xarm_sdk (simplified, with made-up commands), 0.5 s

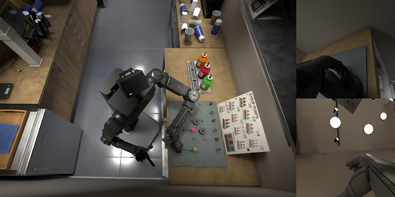R 353 -246 371, 80 -18 57, -57 2 82, 81, tips 13 -10 103, 18 89 104, 3 90 105, -11 90 102, -24 88 86. L 451 -44 29, -2 -7 -100, -95 31 0, 47, tips 12 -3 105, 20 -62 105, 5 -64 105, -9 -34 54, -18 -33 49. Base. Camera 381 -273 1275, -25 33 -91, 81 58 -1
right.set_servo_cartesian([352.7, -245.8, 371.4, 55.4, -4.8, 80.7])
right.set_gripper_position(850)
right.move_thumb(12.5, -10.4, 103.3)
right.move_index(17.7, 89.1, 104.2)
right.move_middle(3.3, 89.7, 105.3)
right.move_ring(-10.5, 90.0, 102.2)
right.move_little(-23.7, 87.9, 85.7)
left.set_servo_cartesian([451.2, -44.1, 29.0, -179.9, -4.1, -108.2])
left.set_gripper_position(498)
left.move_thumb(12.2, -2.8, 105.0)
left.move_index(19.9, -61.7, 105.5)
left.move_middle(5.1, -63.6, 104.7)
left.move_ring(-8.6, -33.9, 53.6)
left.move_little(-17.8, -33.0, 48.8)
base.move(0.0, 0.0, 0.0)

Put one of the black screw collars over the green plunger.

right.set_servo_cartesian([352.7, -245.8, 371.4, 55.2, -4.7, 80.7])
right.move_thumb(12.5, -10.3, 103.3)
right.move_index(17.8, 89.0, 104.3)
right.move_middle(3.3, 89.6, 105.3)
right.move_ring(-10.6, 89.9, 102.2)
right.move_little(-23.7, 87.8, 85.8)
left.set_servo_cartesian([450.9, -44.1, 57.4, -179.9, -4.1, -108.2])
left.set_gripper_position(334)
left.move_thumb(13.2, -19.6, 104.5)
left.move_index(18.9, -49.7, 102.5)
left.move_middle(5.1, -56.6, 102.7)
left.move_ring(-8.6, -33.8, 50.7)
left.move_little(-17.4, -33.0, 45.0)
base.move(-0.1, 0.0, 0.0)
